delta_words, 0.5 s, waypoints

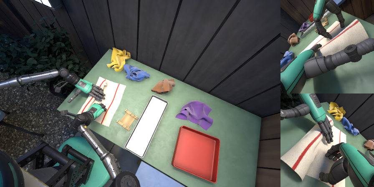R -230 783 231, -3 100 0, 37 1 93, 50, tips 15 15 124, 21 79 125, 4 79 125, -13 80 122, -28 82 109. L -301 814 365, 8 100 -4, -92 9 37, 96, tips 122 -3 33, 27 -143 97, 4 -154 102, -17 -145 97, -40 -123 84. Base. Camera 1560, 5 90 43, 100 -5 0

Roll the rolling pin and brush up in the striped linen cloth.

R left 17 away 7 open 1t500500500i500501500m500500500r500499500l500501500 L right 0 tipaway 0t500500500i500500500m500500500r500500500l500501501 B500500500
